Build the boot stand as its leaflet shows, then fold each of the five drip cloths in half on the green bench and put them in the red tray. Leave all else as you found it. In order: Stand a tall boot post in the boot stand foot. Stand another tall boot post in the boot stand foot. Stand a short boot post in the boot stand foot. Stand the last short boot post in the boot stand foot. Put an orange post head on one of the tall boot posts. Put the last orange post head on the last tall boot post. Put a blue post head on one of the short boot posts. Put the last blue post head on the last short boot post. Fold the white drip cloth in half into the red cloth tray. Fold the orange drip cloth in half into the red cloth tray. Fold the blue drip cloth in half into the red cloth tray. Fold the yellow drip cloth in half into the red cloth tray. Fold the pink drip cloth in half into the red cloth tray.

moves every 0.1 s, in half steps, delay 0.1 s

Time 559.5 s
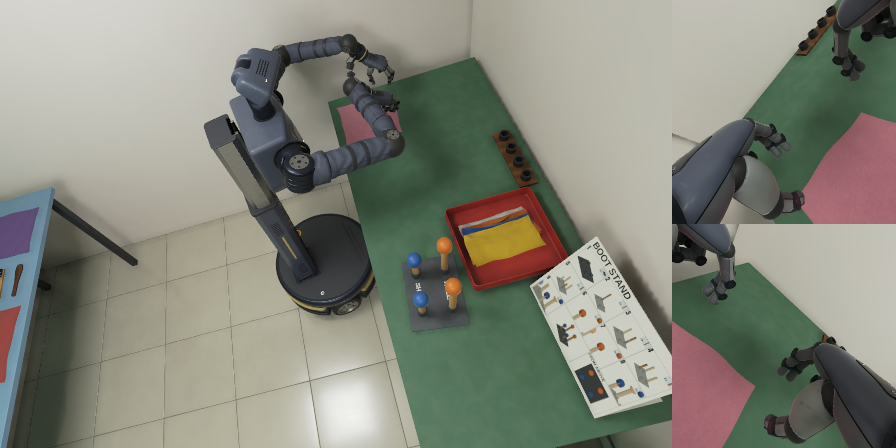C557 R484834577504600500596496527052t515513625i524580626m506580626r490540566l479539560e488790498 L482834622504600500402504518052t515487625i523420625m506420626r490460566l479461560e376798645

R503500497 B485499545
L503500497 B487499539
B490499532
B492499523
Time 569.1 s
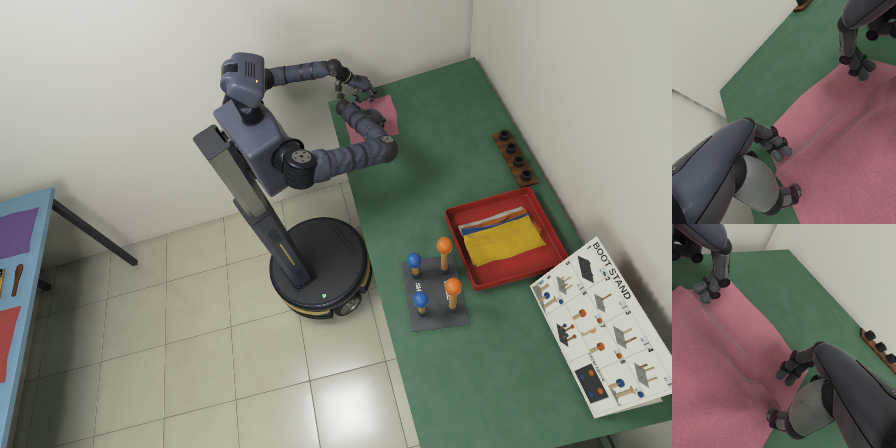C557 R468862582500600499593500537036t515521624i524573626m506572626r490540566l479539560e483804502 L460862627500600500400500503036t515479624i524428625m506427625r490459566l478461560e357812632

R507496503 L512496502t500498500i500501500m500501500r499500500l501500500
R518494504t500501500 L525494503t500501500i500501500
R526496504 L538496506m500499500r500500501
R537502505 L553502507
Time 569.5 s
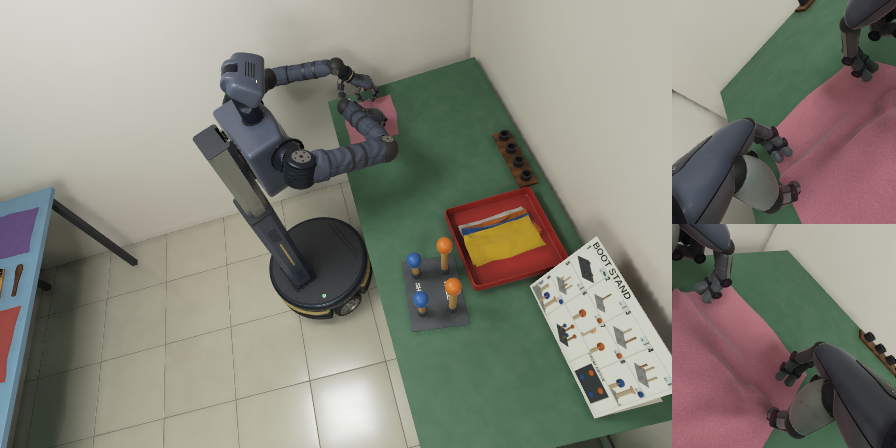C557 R470861583501600499593500537034t515522624i524571626m506571626r490540566l479539560e483804502 L463861628500600500400500503031t515476624i524429625m506429625r490460566l479461559e359812632

R540508507 L555510508
R536516507e504496495 L550516508
R526522504e501500496 L540522507
R516524502e499506497 L528522504
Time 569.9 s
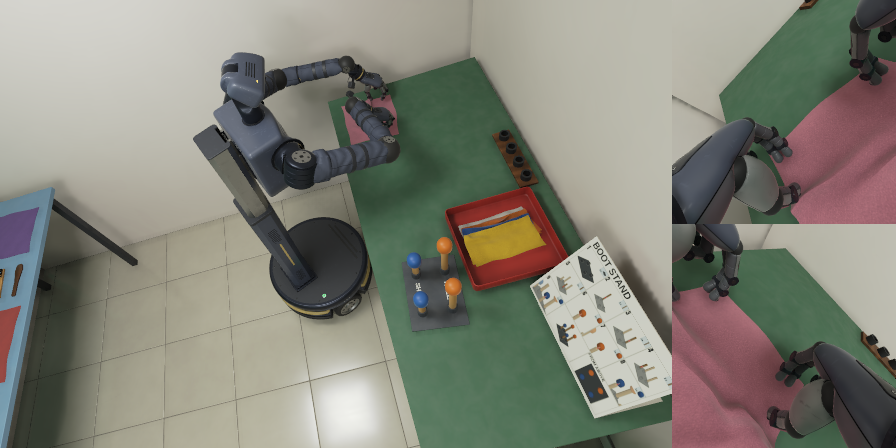C557 R478864584500600499593500537033t515523624i524571626m506571626r490540566l479539560e484803501 L475864630500600500400500503033t515478624i524429625m506429625r490460566l479461560e370813629

R510522502e497508497 L515522501
R506516500e498506499 L506516500
R504510501 L504510501
R508508501 L506506502t500499500
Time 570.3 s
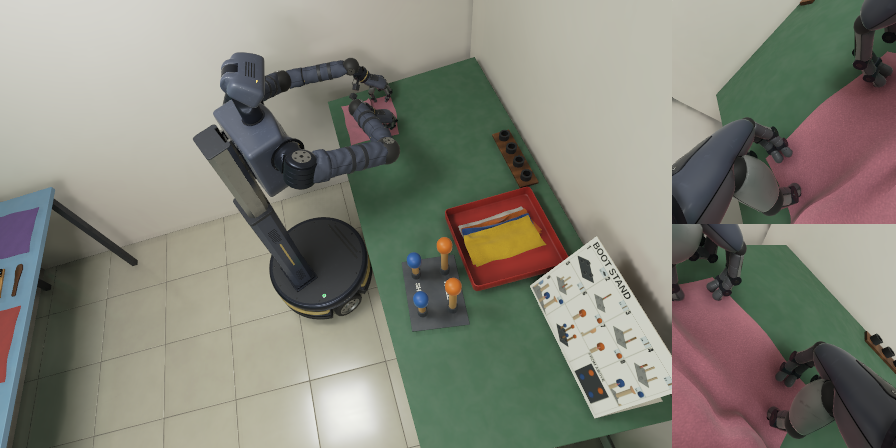C557 R480867585500600500593500537033t515522624i523570626m506571625r490540566l479539560e484804500 L478867630500600500400500503034t515478624i524430625m506429625r490460566l479461560e375814627

R516508502 L510506502
R526508504i500501500 L516506504t500498500
R533508504t500504500 L518506504i500499500
R535508503 L518506503500502500500i500501500
